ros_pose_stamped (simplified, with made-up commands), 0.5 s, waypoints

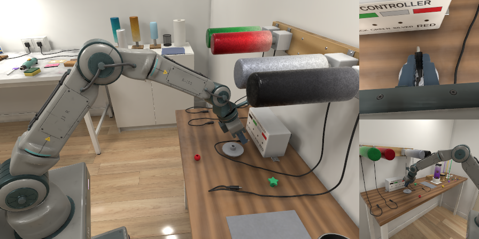R 749 5 843, 49 -12 -86, -25 -97 0, 11. Camera 334 -501 1344, 27 79 -55, 94 -34 -3
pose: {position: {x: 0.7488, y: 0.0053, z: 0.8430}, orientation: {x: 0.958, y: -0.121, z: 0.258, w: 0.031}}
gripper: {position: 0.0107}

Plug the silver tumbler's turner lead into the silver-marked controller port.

pose: {position: {x: 0.7845, y: 0.0249, z: 0.8398}, orientation: {x: 0.957, y: -0.128, z: 0.258, w: 0.033}}
gripper: {position: 0.0002}
